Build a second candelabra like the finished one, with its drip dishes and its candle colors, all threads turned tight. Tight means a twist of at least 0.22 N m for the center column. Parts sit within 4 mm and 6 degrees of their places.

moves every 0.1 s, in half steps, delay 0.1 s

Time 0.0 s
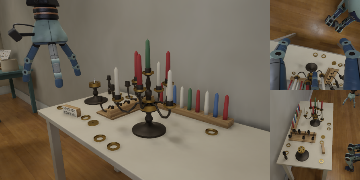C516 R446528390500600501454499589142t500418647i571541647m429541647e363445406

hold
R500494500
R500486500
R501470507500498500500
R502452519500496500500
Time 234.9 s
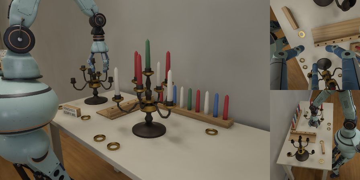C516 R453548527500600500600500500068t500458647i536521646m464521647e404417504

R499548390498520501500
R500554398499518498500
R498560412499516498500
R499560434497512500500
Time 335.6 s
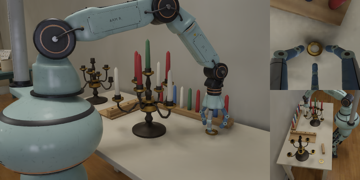C516 R586604466500600500547500412067t500458647i536521647m464520647e526481447

R504510505
R505510506
R504508505
R501508502
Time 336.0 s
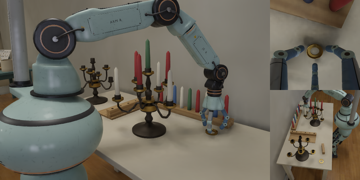C516 R587606467500600500547500412067t500458647i536521647m464520647e526484447

R500508500
R500508500
R501508502
R500508500
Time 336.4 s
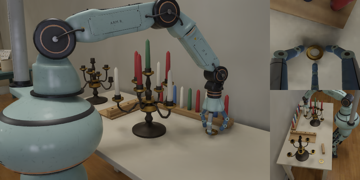C516 R587608467500600500547500412067t500458647i536521647m464520647e527486447

R500508500
R500508500
R498508501
R498506501
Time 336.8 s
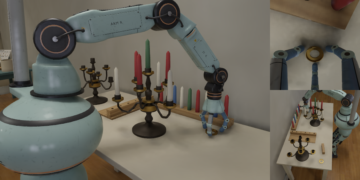C516 R587610467500600500547500412067t500458647i536521647m464520647e527487448

R500506500
R500500500
hold
hold
hold
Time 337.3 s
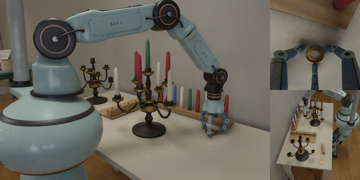C516 R587610467500600500547500412067t500458647i536521647m464520646e527487448

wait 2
R502500499
R500502497
R502504496501500502500
hold
Rm500501500
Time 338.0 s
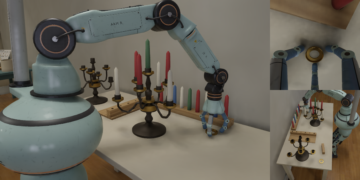C516 R587610467500600500547500412067t500458647i536520646m464520646e527488447

hold
Rt500505500i496498500m504499500
hold
R500502500t500505500m504498500
Rt500505500i496498500m504498500
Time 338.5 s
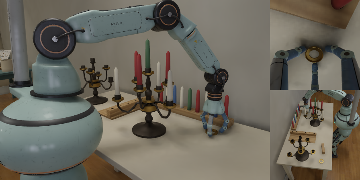C516 R587610466500600500547500412061t500462647i534519646m467519646e527488447

R500502500t500505500i496498500m504498500
Rt500505500i496498500m504498500
Rt500505500i496498500m504498500
Rt500505500i496498500m504498500
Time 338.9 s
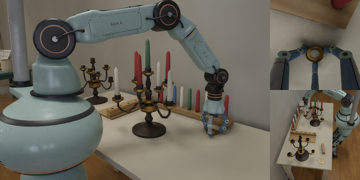C516 R587610467500600500547500412052t500467647i530517646m471517646e527488447

Rt500505500i496498500m504497500
Rt500502500i499499500m501499500
Rt500505498i494497498m506496498
Rt500507497i491495497m509495497
hold
Ri492496498
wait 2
R500498500
R500494500
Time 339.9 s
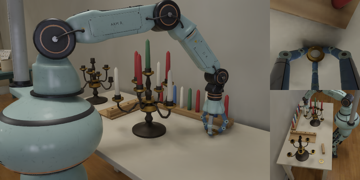C516 R587610466500600500547500412048t500469646i529516646m472517646e527488447

R502488499
R502484499
R500482500
R500482500
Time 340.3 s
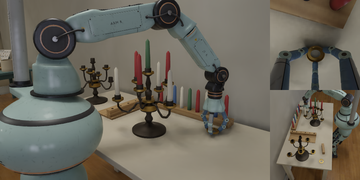C516 R587607466500600500547500412048t500470646i529517646m472517646e527485447

hold
hold
R500500500
hold
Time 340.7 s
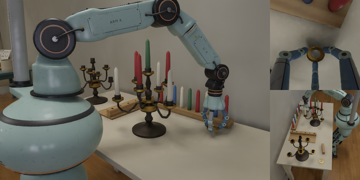C516 R587605466500600500547500412048t500470646i529517646m472517646e526484447

hold
R500494500
R498486501
R493476511
R488470520
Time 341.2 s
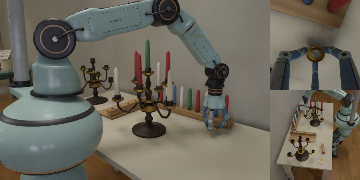C516 R587603467500600500547500412048t500470646i529517646m472517646e526481447

R481462533
R474458544
R467458552m507494497
R465460559500500500500
